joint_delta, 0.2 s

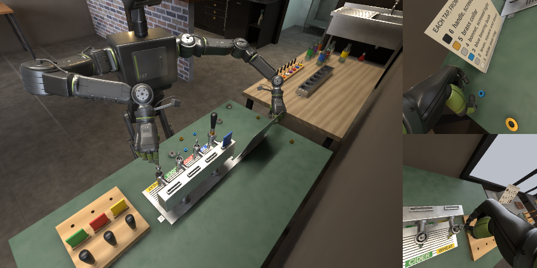R joints 111 38 -110 105 -115 78 -84, 546 -177 1041, 3 2 -100, 91 -41 2, 0, tips 15 38 124, 16 57 125, 6 44 66, -10 41 59, -21 41 53. L joints 64 78 -87 64 132 -44 -65, 463 551 852, 1 -1 -100, -88 47 -1, 18, tips 17 -24 107, 17 -70 108, 6 -44 74, -10 -40 66, -21 -39 60. Torso joints 442. Base. Camera 1001 -297 1590, -60 40 -69, 53 85 3

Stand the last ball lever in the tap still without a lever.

R494500497500494495501501t501506498i501495498m500500500r500500500l500500500 L500499500499501500499501t500500500i500500500m500500499l500500500 B500500500
